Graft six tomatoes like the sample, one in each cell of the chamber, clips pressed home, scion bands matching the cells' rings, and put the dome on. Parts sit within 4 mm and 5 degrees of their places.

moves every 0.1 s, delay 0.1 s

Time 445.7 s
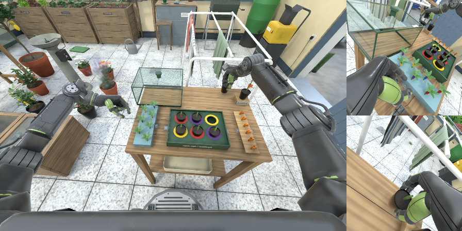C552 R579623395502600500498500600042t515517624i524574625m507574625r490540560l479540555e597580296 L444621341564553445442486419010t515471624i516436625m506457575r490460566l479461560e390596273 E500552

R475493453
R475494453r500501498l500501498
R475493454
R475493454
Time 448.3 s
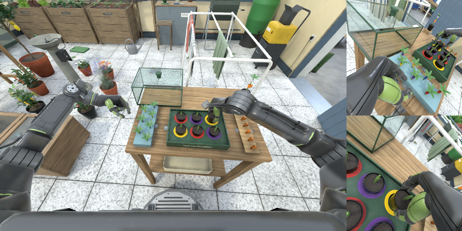C552 R550627343501600500499500600042t515517624i524574625m506574625r490542556l478542551e614590276 L444622341564553445443486419010t515471624i516436625m506457575r490460566l479461560e390596274 E500552

R500506498
hold
R501499499
hold
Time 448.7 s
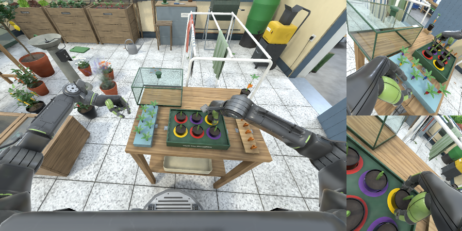C552 R550631343501600500498500600042t515517624i524574625m506574625r490542556l478542551e613592275 L444621341564553445442486419010t515471624i516436625m506457575r490460566l479461560e390596274 E500552

Rt501509499i500495499m500495499
Rt500503500i500498500m500498500
Rt500499500i500501500m500501500
Rt500497500i500504500m500503500
Rt500495500i500505500m500505500
Rt500492500i500509500m500509500r500500503l500499504
Rt500495500m500507500r500499504l500499503
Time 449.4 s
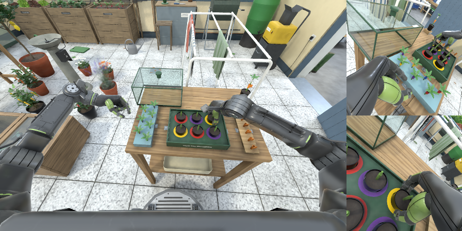C552 R550631343501600500498500600048t515514624i524577625m507577625r490542556l478542551e613591275 L444621341564553445442486419010t515471624i516436625m506457575r490460566l479461560e390596274 E500552

Ri500504500r500498507l501498506
Rl500499503
Rr499500504l500500503
R500498499r500500502l500500502
